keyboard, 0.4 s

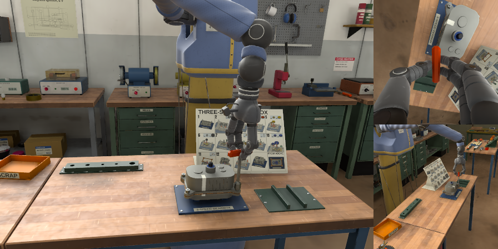R 182 353 827, -3 100 4, -38 -5 93, 12, tips 0 -17 177, 15 16 178, -15 18 178. Base. Camera 552, 1 31 95, 100 -2 0

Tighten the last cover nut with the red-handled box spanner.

> e45 x12
